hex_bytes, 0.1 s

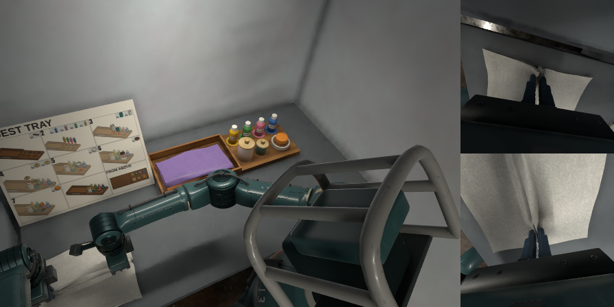R -239 886 349, 0 100 0, -47 0 89, 6. L -404 884 263, 1 100 0, -46 0 89, 8. Base. Camera 903, 6 74 67, 100 -8 0

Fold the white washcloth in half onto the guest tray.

801802798800800800F467F4804789800800800F0F800800800
